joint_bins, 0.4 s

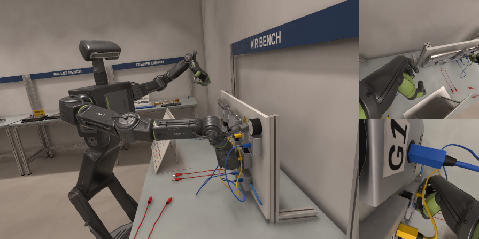R joints 76 8 -62 27 83 -68 100, 703 -53 167, 15 89 -43, 22 -45 -87, 0, tips 16 37 105, 21 61 109, 6 44 67, -10 41 59, -21 40 54. L joints 98 91 -68 93 -69 87 -131, 398 439 410, -1 -70 -71, -87 -35 36, 14, tips 17 -26 106, 17 -67 107, 6 -44 75, -9 -40 66, -21 -39 60. Torso joints 460. Base. Camera 841 -841 554, -42 87 -25, 91 40 -11

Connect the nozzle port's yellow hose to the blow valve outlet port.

112 165 123 201 123 126 164 38 128 121 128 127 133 128 128 128 131 128 127 132 128 127 131 129 129 129 131 128 129 130 39 128 128 128 128 128 128 128 128 128 128 128 128 128 128 128 128 129 128 128
